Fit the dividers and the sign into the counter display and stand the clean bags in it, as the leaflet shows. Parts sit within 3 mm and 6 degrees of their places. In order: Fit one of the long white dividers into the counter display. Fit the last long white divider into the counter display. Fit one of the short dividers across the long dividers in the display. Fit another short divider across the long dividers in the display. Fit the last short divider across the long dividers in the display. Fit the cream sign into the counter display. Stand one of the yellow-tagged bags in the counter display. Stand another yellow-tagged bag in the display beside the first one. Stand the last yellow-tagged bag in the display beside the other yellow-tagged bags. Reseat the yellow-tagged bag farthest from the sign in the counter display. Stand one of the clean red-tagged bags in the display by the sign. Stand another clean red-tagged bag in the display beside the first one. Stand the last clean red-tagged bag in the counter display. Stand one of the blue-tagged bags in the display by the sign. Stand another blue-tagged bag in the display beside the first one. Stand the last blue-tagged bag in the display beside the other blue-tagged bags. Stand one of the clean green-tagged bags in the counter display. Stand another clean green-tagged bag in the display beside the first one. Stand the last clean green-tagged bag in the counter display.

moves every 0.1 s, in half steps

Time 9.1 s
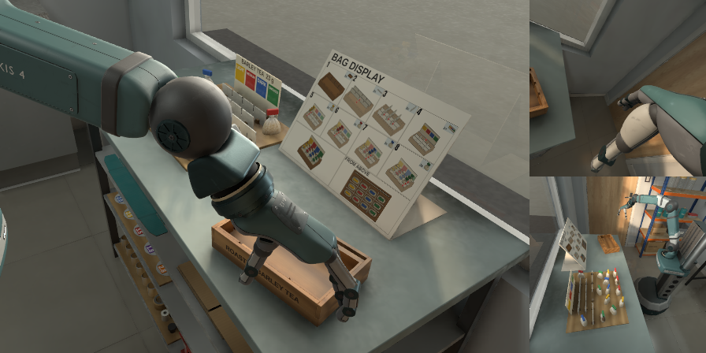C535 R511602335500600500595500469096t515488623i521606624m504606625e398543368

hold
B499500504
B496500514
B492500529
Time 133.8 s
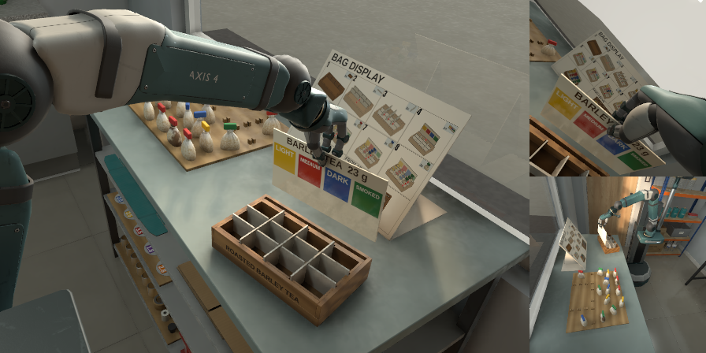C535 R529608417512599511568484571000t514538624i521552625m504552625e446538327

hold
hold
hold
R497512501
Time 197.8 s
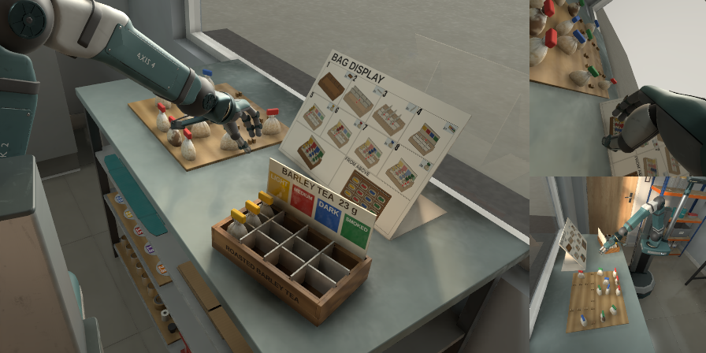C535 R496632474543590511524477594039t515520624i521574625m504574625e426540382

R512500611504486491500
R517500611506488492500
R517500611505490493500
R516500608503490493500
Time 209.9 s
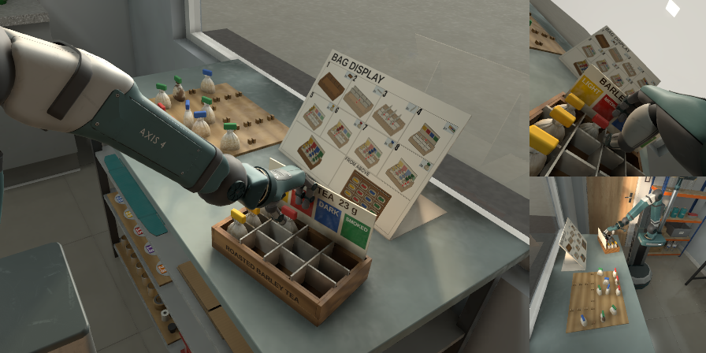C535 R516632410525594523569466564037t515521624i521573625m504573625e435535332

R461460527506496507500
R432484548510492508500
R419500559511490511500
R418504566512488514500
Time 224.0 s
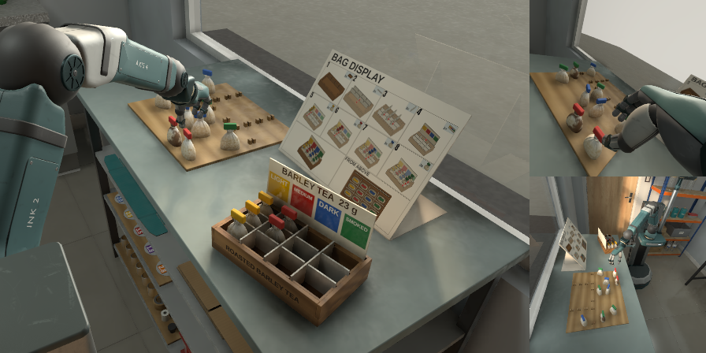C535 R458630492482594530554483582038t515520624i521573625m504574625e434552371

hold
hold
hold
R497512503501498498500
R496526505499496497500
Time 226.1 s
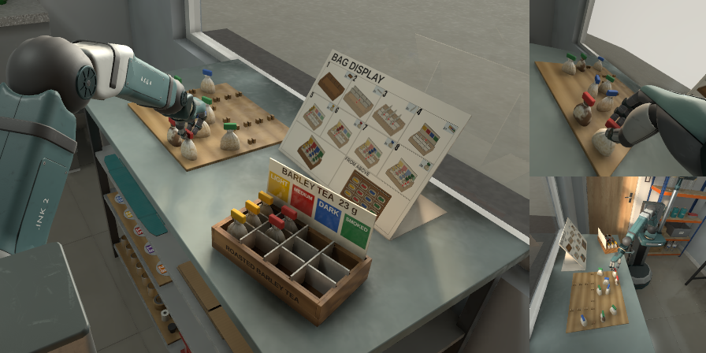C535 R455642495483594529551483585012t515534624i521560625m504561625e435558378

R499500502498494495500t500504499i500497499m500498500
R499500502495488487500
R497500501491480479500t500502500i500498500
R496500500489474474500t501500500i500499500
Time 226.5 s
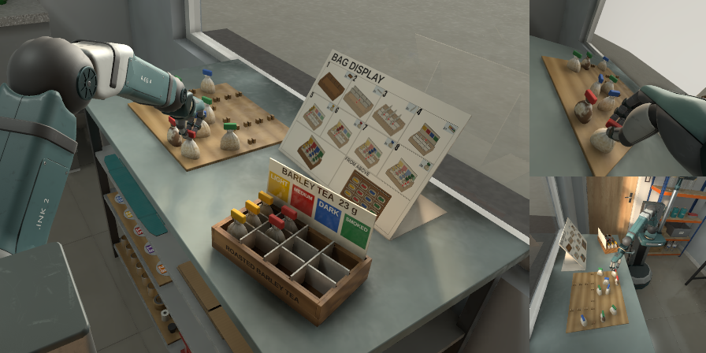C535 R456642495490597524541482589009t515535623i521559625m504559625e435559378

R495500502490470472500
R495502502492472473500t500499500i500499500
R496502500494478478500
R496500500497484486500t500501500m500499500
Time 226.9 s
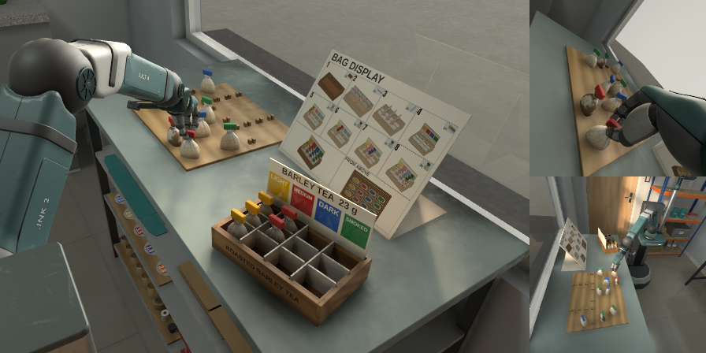C535 R455642495505598517519482596010t516534624i521559625m504559625e434559379

R497500501499492493500t500504499i500497499m500498500
Rt500505499
Ri500497499
hold
Ri500497499m500498499
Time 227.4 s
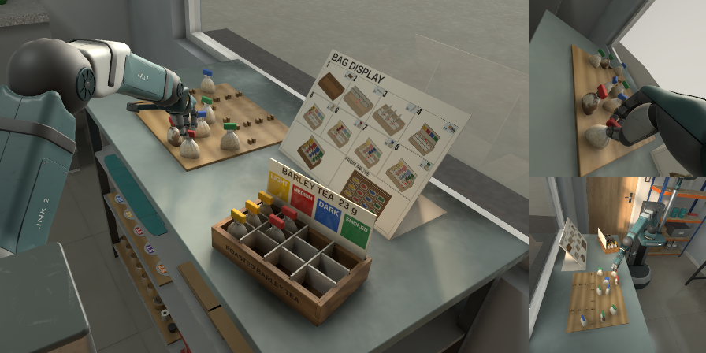C535 R455642496507598517515482597008t515535624i521558625m504558625e434559379

hold
R501496498t500504499
R505484493
R514470486500502500500
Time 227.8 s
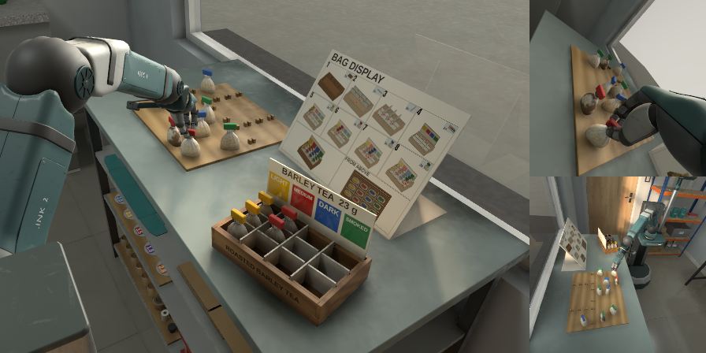C535 R456640495507598517516482597008t515535624i521558625m504558625e434559378

R533468468500506500500
R551474450500510500500
R562474435500512500500
R567472428500514500500
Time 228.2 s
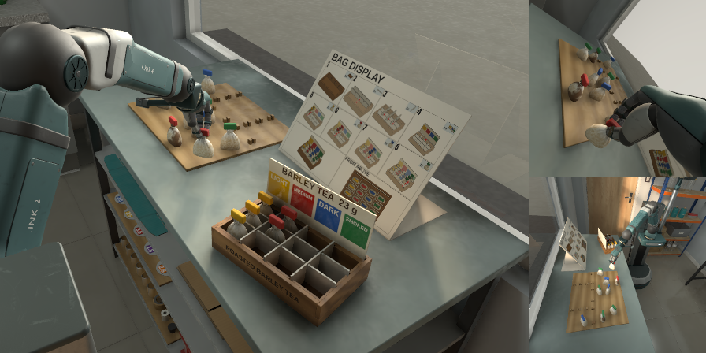C535 R466634483509598517523482596008t515535624i521558625m504558625e436552370

R566472424498514499500
R564472420498514499500
R560470419498514499500
R559470416498516499500
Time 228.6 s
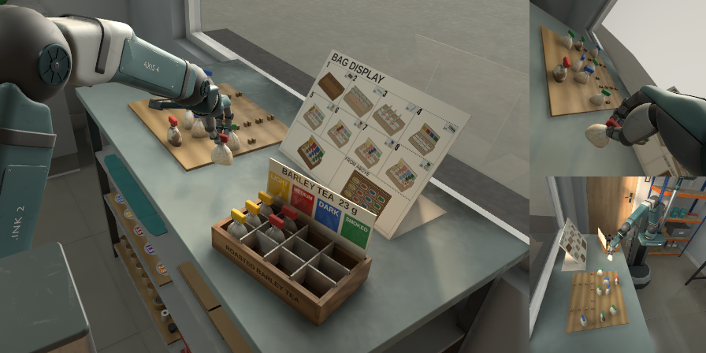C535 R479628466511598515533482593008t515535624i521558625m504558625e437544358

R558470414498516499500
R554470412498516499500
R550470412498516499500
R546470411498516499500
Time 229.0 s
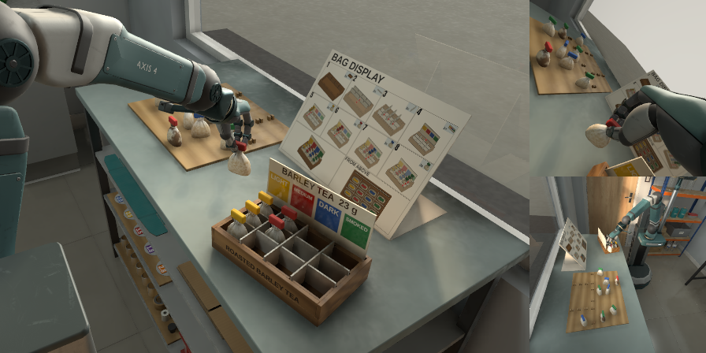C535 R490621448512598514543482588008t515535624i521558625m504558625e435539345

R543468407498516499500
R539468406498516499500
R534468404498516499500
R532468403498516499500
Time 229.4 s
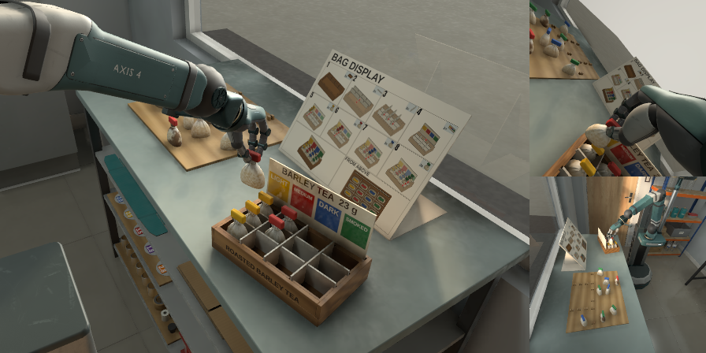C535 R497615428514598512553482583008t515535624i521558625m504558625e430535331

R527466403498516499500
R523470403497516501500
R517484403497516501500
R514508410498516499500
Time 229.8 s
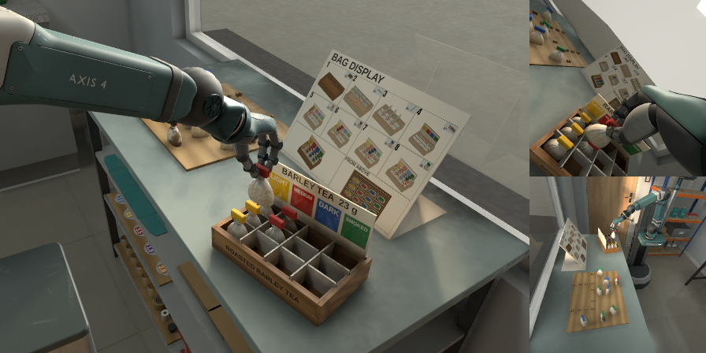C535 R500610408516598510563482576008t515535624i521558625m504558625e421533319

R509546441498510499500
R507576473
R506574492
R504550495500502500500
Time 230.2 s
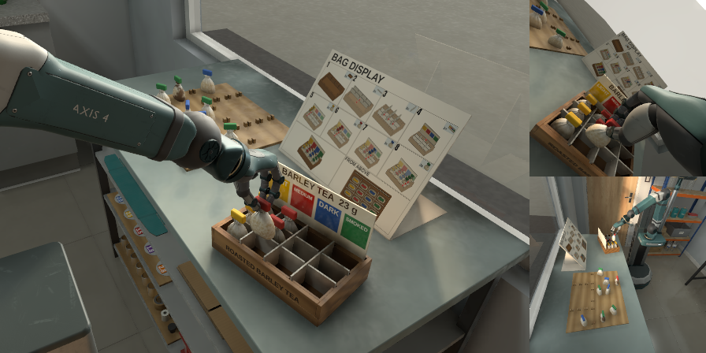C535 R501624402516598509565483574008t515535624i521558625m504558625e422533319

R502524496
hold
hold
R500500500
R500502500
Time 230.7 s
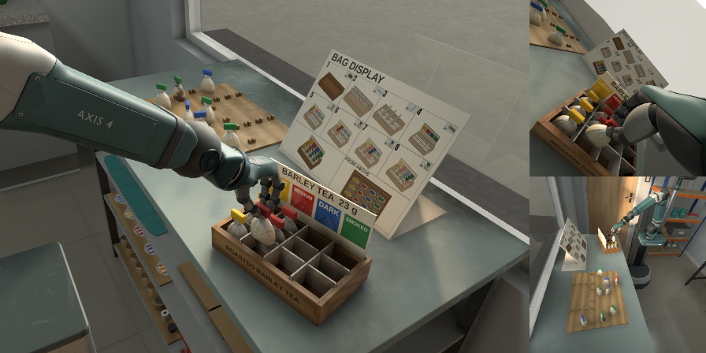C535 R502626402516598509566482573008t515535624i521558625m504558625e423533321

R499512502494498504500
R498526504491496507500
R500542504493498506500
R499550502
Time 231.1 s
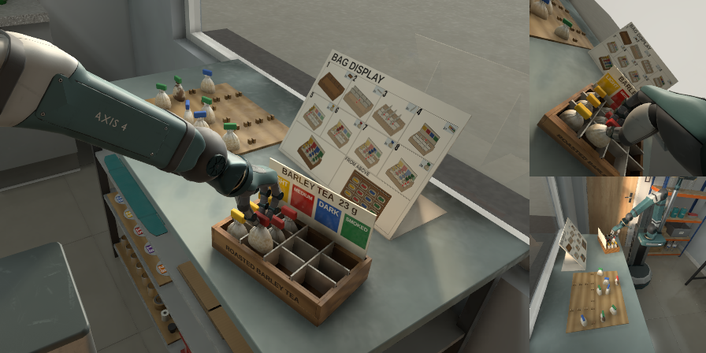C535 R501633402512599505565488575008t515535624i521558625m504558625e426534324

R500548500
R498538499t500504499i500498500m500499500
R500520500t500501500i500499500
R500506500t500499500i500501500m500501500
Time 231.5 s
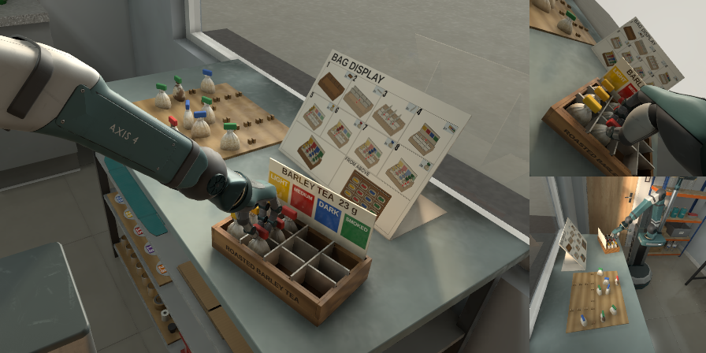C535 R501639402513599505565488575008t515535624i521558625m504558625e430534328

Rt500497500i500503500m500503500
R500502500t500497500i500504500m500504500
hold
Rt500498500m500503500
Ri500501500
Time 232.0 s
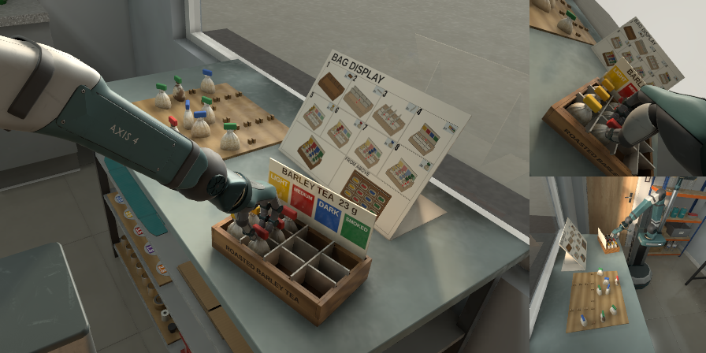C535 R501639402513599505565488575016t515531624i521562625m504562625e430534328

Ri500501500m500502500
Rt500499500
hold
hold
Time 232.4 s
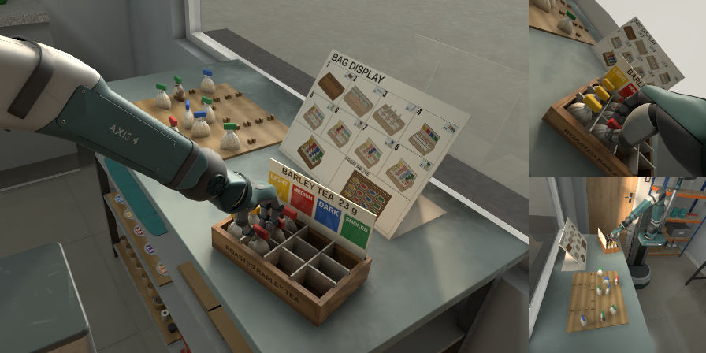C535 R501639402513599505565488575018t515531624i521563625m504564625e430534328

R498482499t500493500i500507500m500506500
R499462497
R499446497
R500438500
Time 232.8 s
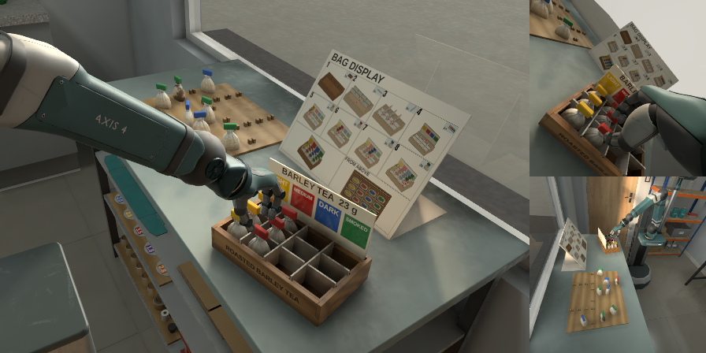C535 R501630402513599505565488575030t515524624i521570625m504569625e426534324

R499422502
R504410506500498500500
R516422530499496497500
R530446558499492497500
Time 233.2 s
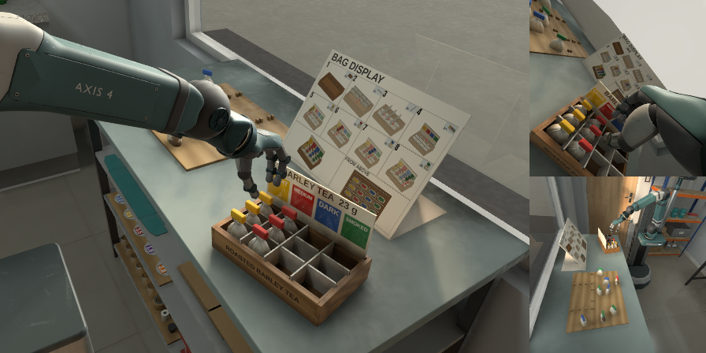C535 R503614406514599505563487576031t515524624i521570625m504570625e422533320

R539482579500490496500
R540508590502490494500
R539518594502490494500
R538520596500488494500
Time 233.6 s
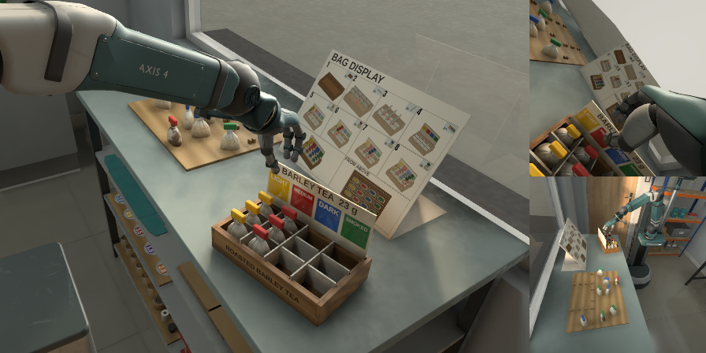C535 R512615425516598506557486581031t515524624i521570625m504570625e434535333

R534520596503488493500
R533520598503490493500
R530520599502490494500
R528522600502490494500
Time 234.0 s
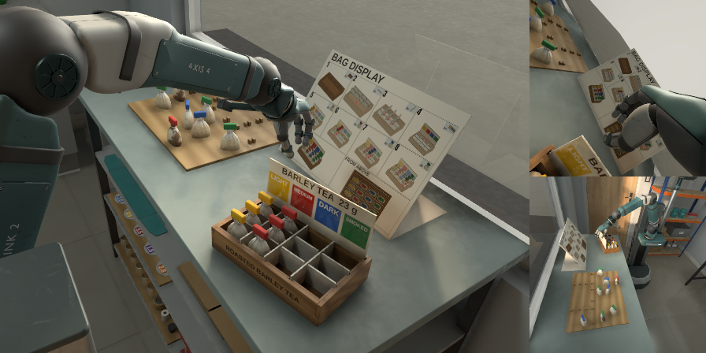C535 R520619446520598508550483585031t515524624i521570625m504570625e445542348

R523522601503488493500
R521520600503488493500
R521520600503490493500
R519520601503490493500
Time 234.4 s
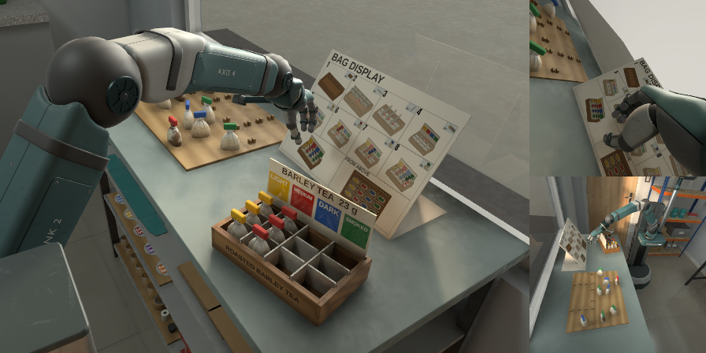C535 R525623467523597510542481589031t515524624i521570625m504570625e453553363

R516520602503490493500
R513520603505490493500
R512520602505490493500
R511518598502490494500
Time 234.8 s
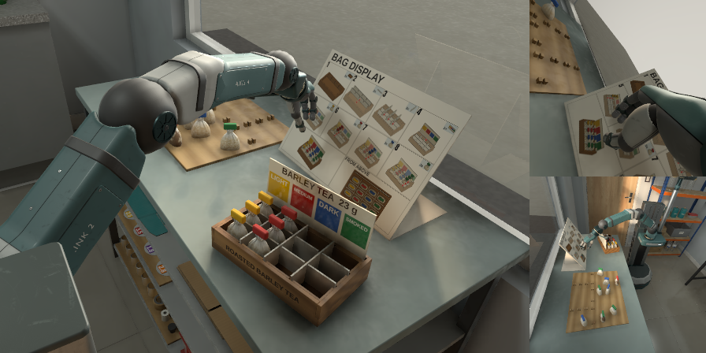C535 R528626489526596513534478591031t515524624i521570625m504570625e460571378

R507514577502492494500
R503512551
R500504526
hold
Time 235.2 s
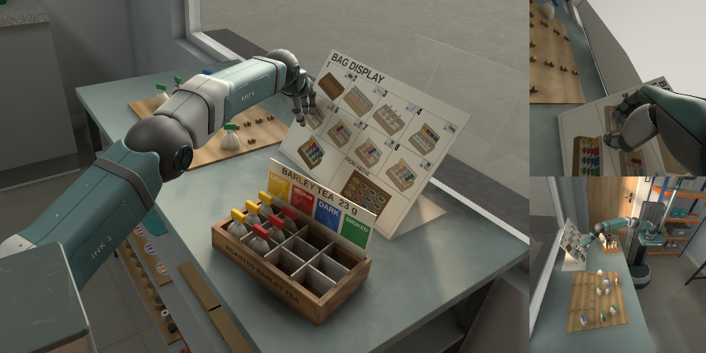C535 R529628498527595514532477592031t515524624i521570625m504570625e463588387

hold
hold
hold
hold
B505500500
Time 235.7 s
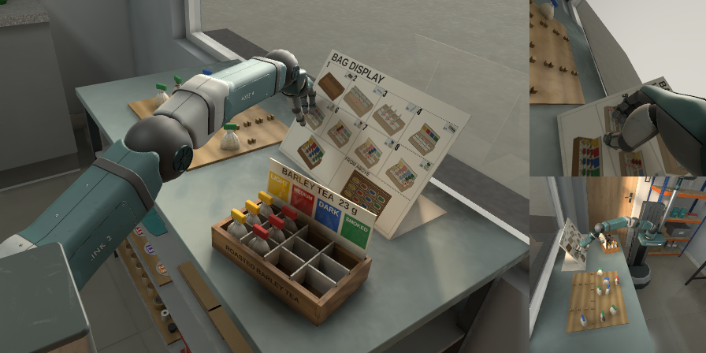C535 R529628498527595515532477592031t515524624i521570625m504570625e463588387

B513500501
B522500502
B530500502
B539500502
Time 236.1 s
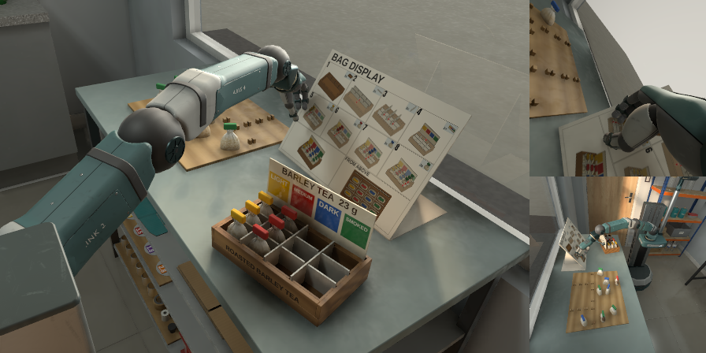C535 R525628504527595515531477592031t515524624i521570625m504570625e458588395

B547500503
B553500504
B558500504
B564500504
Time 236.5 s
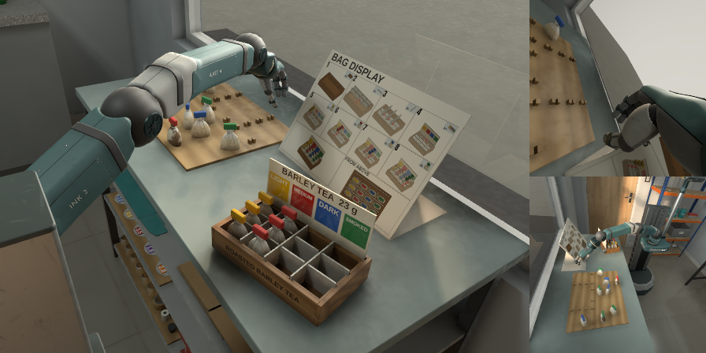C535 R510628525527595515530477592031t515524624i521570625m504570625e445588414

B568500504
B570500505
B570501505
B570501505
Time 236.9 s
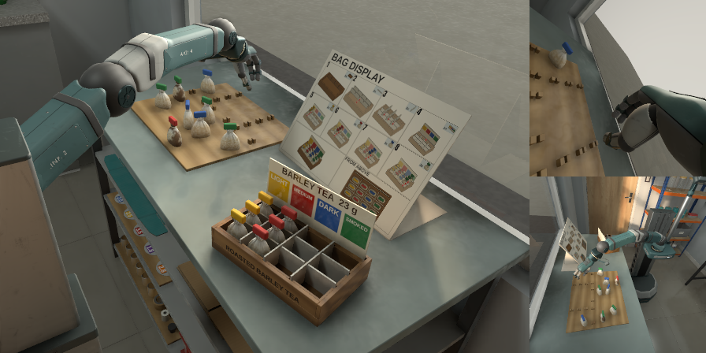C535 R491628552527595515529477593031t515524624i521570625m504570625e428588439

B569500503
B567500502
B563500503
B558500504
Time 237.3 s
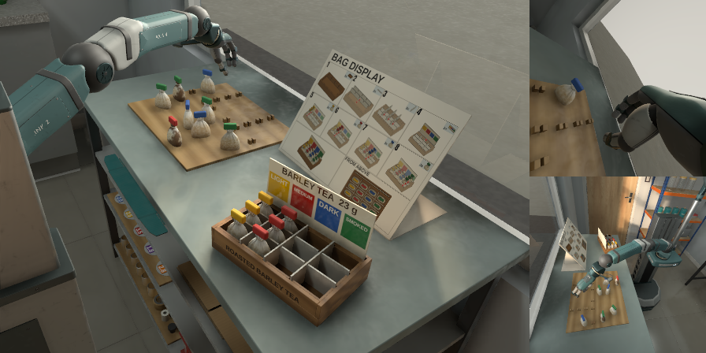C535 R476628574527595516528477593031t515524624i521570625m504570625e411588463

B552500503
B545500503
B538500502
B529500502
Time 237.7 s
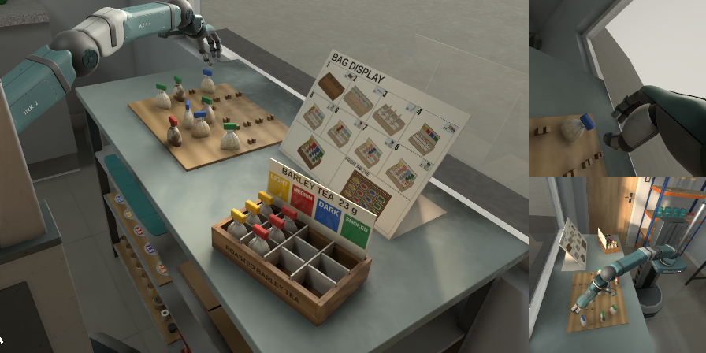C535 R461628594527595516527477593031t515524624i521570625m504570625e400588480

B521500502
B511500501
hold
hold
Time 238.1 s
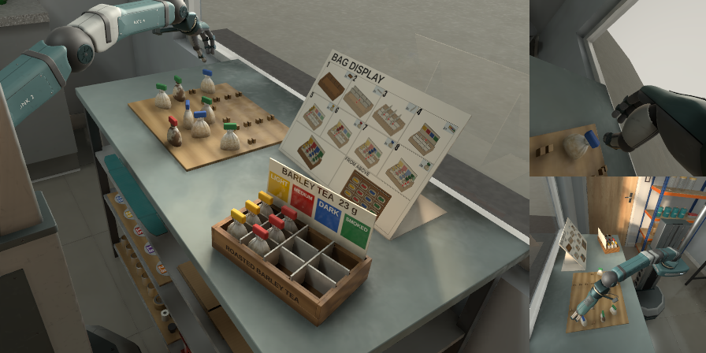C535 R457628599527595516527477593031t515524624i521570625m504570625e396588485

hold
hold
hold
hold
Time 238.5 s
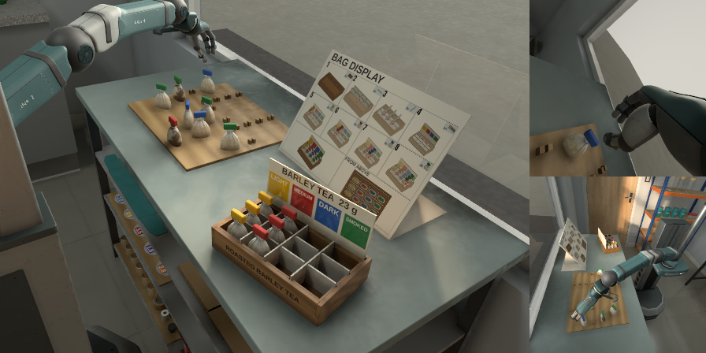C535 R457628599527595516527477593031t515524624i521570625m504570625e396588485

R492502494500500500500
R484504487
R484504482501498498500
R485506485
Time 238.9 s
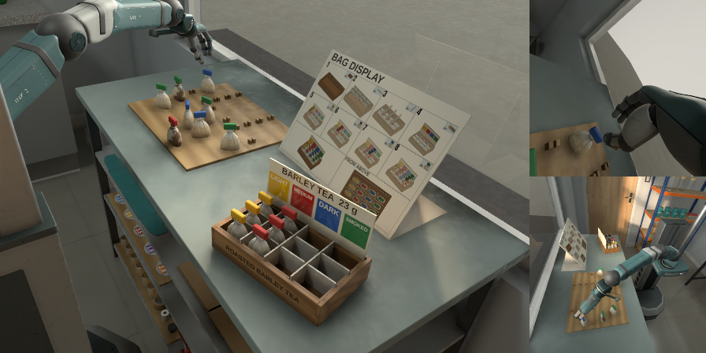C535 R454629596527595517526476593031t515524624i521570625m504570625e394581482

R490504492
hold
hold
R504512502
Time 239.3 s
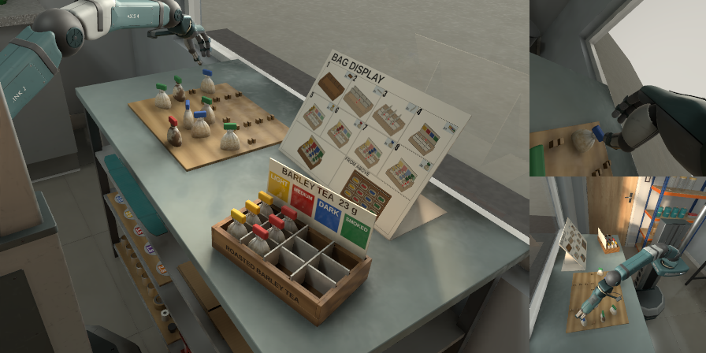C535 R453630596527595517526476594031t515524624i521570625m504570625e393578481

R507526503
R514542508500502500500
R516552509
R514546508
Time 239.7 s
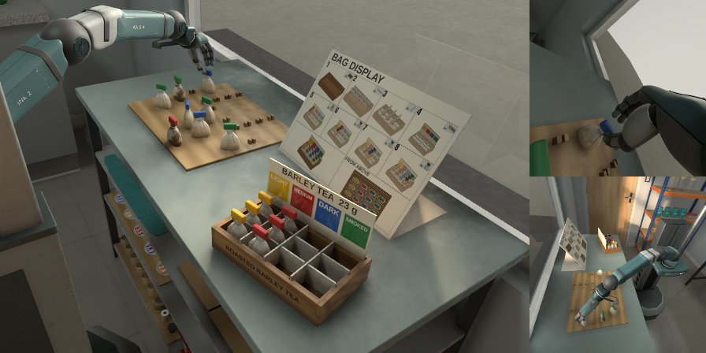C535 R456639597527595516527476593031t515524624i521570625m504570625e395584483

R508530506t500504500i500496500m500495500
R503514503
R502504501
Rt500503500i500496500m500495500
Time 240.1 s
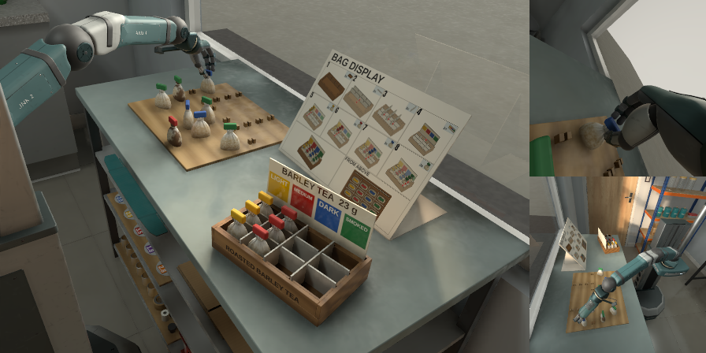C535 R457642598527595516527476593023t515527624i521566625m504565625e396587484

Rm500495500
Rt500503500i500496500m500495500
Ri500496500m500495500
Rt500503500i500496500m500495500
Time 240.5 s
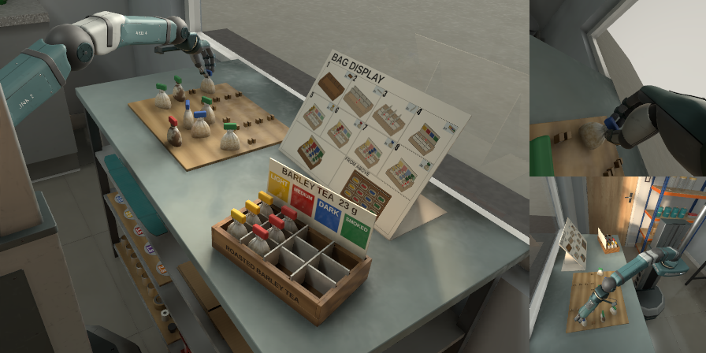C535 R457642598527595516527476593015t515530624i521562625m504559625e396587484

Rt500503500i500496500m500495500
Rt500498500i500496500m500495500
Ri500496500m500495500
Ri500496500m500495500
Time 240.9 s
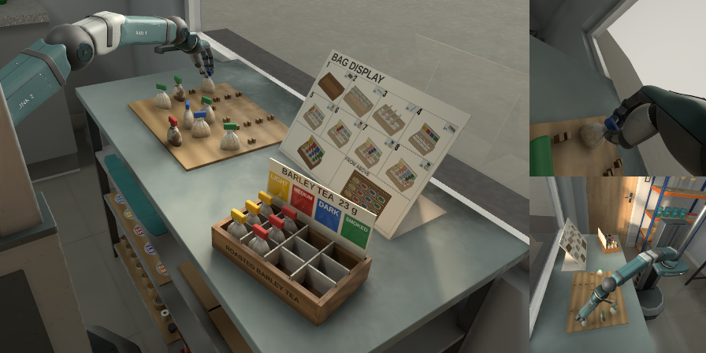C535 R457642598527595516527476593011t515529624i521557625m504553626e396587484

Ri500496500
Ri500495500
Ri500495500m500500499
Rt500504500i500499499m500498499
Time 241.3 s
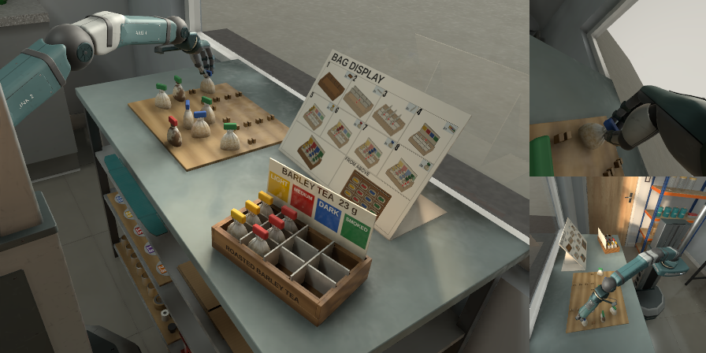C535 R457642598527595516527476593009t515528624i521553626m504551625e396587484

Rt501509499i500498499m500497499
hold
Ri499496499m500496499
Ri499495498
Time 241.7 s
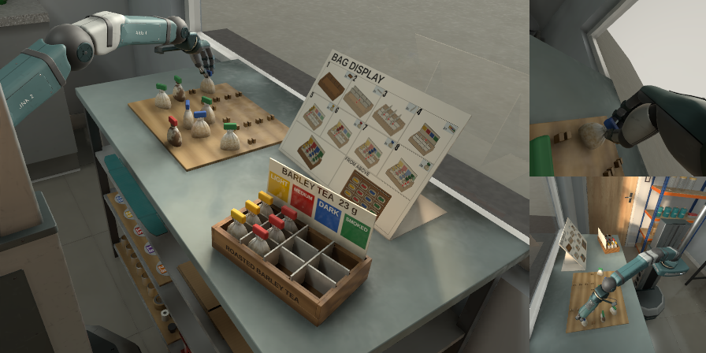C535 R457642598527595516527476593007t515530624i521554626m504551626e396587484

hold
hold
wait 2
R497502501
hold
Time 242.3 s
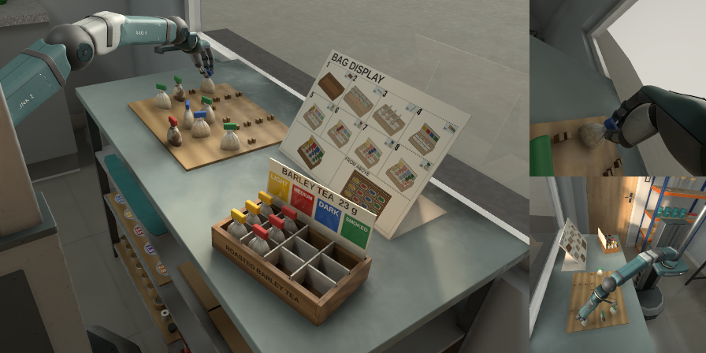C535 R457642598527595516527476593007t515530625i521553625m504551626e396587484

hold
hold
R499486497
R496470490501500498500
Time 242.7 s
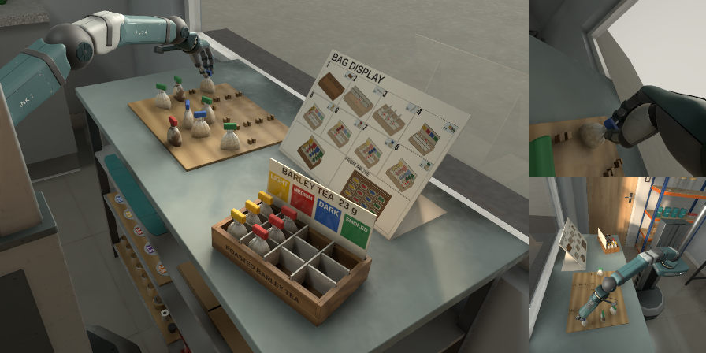C535 R457641598527595516527476593007t515530625i521553625m504550626e396586484

R488460467502498494500
R481460442502496490500
R474458426503494488500t499508498i500497499
R473456419502494486500
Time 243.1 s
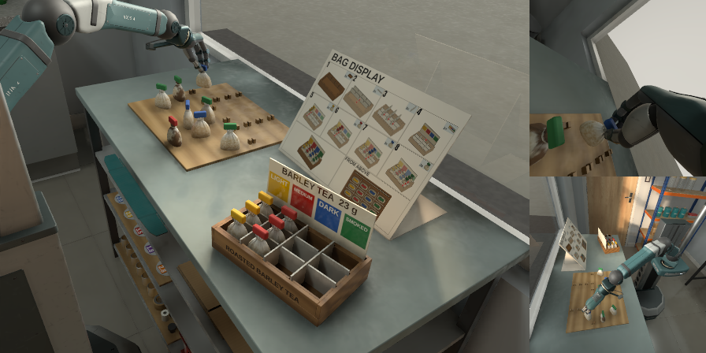C535 R453633587533592519523473593007t515530625i521553625m504550626e391568475

R472456417502494486500
R472456417502494486500
R472458421501494487500
R472460426501496487500
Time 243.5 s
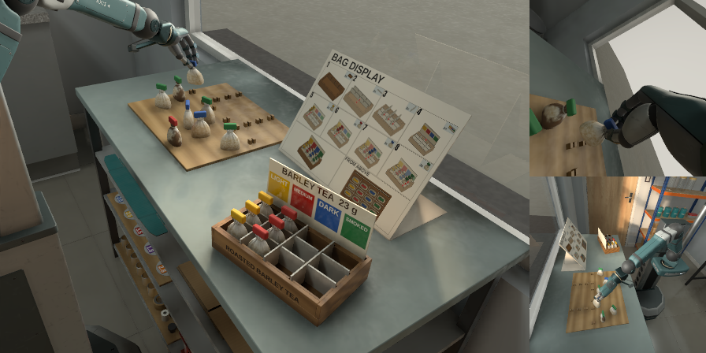C535 R447623570542588523515468594007t515530625i521553625m504550626e383550459

R480470444500496489500
R488480462
R496492483499500497500
hold
